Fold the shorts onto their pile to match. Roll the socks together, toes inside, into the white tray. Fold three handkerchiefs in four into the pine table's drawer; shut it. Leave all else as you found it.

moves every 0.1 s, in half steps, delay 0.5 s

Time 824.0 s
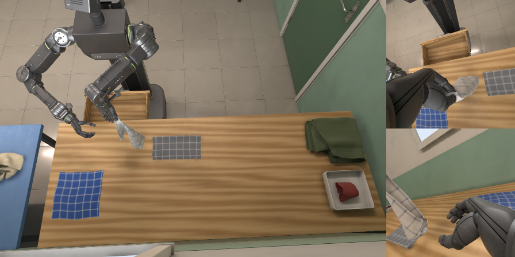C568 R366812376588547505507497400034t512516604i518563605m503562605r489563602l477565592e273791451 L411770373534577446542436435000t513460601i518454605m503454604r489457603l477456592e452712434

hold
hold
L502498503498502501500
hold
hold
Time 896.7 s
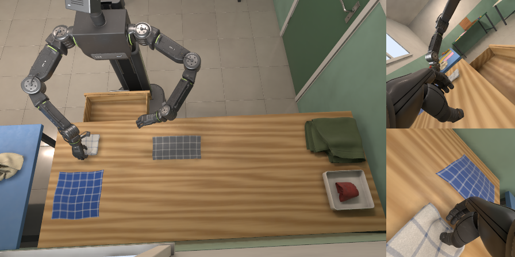C568 R343853356499597522504522403027t512519605i518560605m503559605r490560602l476562592e297773422 L433825392466594497594534507043t512489605i518433606m503433605r489432603l477431592e502770455

R498472534487500498500
R498468539487500498500t500497500i500503500m500503500r500502500l500503500
R499468536488500500500r500502500
R499472533490500499500i500502500m500502500r500502500l500502500
R500478526493500500500e481488512
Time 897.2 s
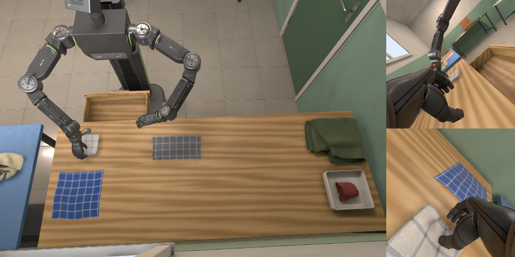C568 R343850358499600509504509401037t512514605i518564605m503564605r489565602l477566592e292772424 L433825392466594497594534507043t512489605i518433606m503433605r489432603l477431592e502770455

R499486517
R499492510
hold
hold
hold
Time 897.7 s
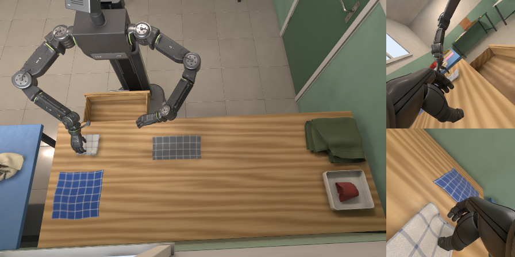C568 R343845364500600501504501400043t512512605i518567605m503567605r489567602l477570592e286771428 L433825392466594497594534507043t512489605i518433606m503433605r489432603l477431592e502770455

R499498503500492500500m500499500l500499500
R499498503500484500500i500499500r500499500
R500500504500478500500
R500500504500474500500t500501500i500499500l500499500
R501500506499470498500i500499500m500499500
R501498506499466498500m500499500r500499500
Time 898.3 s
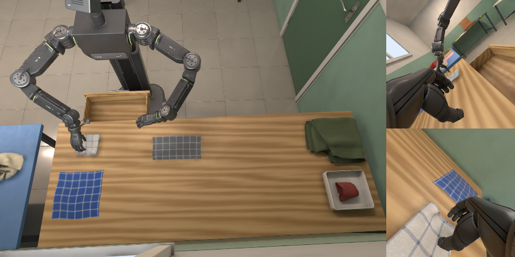C568 R343844365500600500504500400043t512512605i518568605m503568605r489568602l477570592e284769429 L433825392466594497594534507043t512489605i518433606m503433605r489432603l477431592e502770455

R501500506499464498500t501505500i500497500
R501500506500462500500t500501500i500499500l500499500
R501500506500460500500t500505500i500497500m500498500e499480498
R501500506500458500500t500499500i500499500m500499500r500499500
R501498506500458500500i499500500
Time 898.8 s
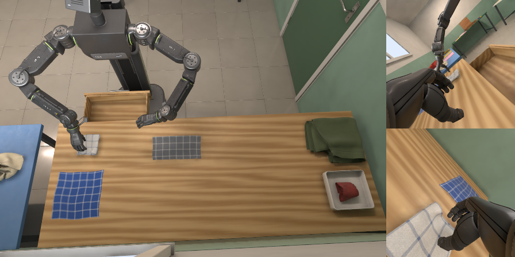C568 R343844366500600500524500403042t512512605i518566605m503566605r489567602l477568592e282768430 L433825392466594497594534507043t512489605i518433606m503433605r489432603l477431592e502770455

R502500508500458500500t500499500i500501500m500499500l500499500
R501500509500460500500
R502500508500460500500t500501500i500499500m500499500r500499500e507490493
R501498506499460498500i500499500
R501500506499462498500l500499500
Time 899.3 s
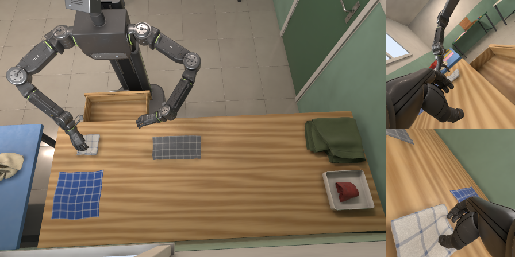C568 R344844367500600500549500413036t513515605i518564605m503565605r489566602l477567592e282765431 L433825392466594497594534507043t512489605i518433606m503433605r489432603l477431592e502770455

R501502509499462498500
R502504511499464498500t500501500i500499500r500499500
R503506512499464498500
R500506512499464498500
R500508512499464498500m500499500
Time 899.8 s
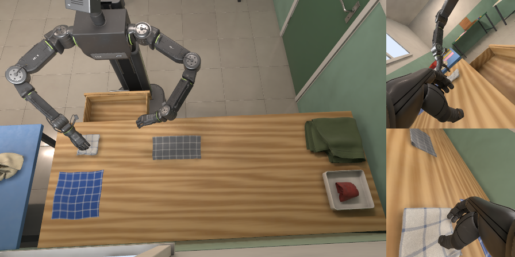C568 R344844368500600500573500431036t513515605i517564605m503564605r489565602l477567592e283762430 L433825392466594497594534507043t512489605i518433606m503433605r489432603l477431592e502770455

R500510512499464498500l500499500
R502512511500464500500
R501512509500462500500t500501500r500499500
R500512507499458498500
R500512507499456498500i500499500
